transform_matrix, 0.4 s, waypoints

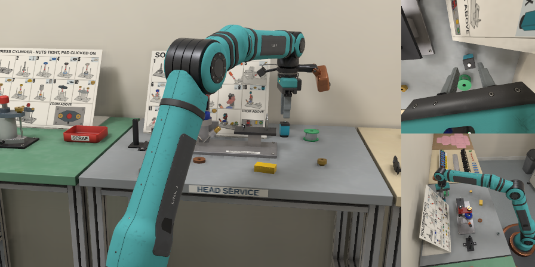R 903 -19 83, 0 0 -100, 86 51 0, 43. Camera -568 -568 468, 82 49 -28, 51 -86 0
matrix: -0.507 0.862 -0.004 0.903 0.862 0.507 0.004 -0.019 0.005 -0.001 -1.000 0.083; gripper: 0.043

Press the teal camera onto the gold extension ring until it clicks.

matrix: -0.506 0.862 -0.001 0.904 0.862 0.506 0.004 -0.018 0.004 0.001 -1.000 0.080
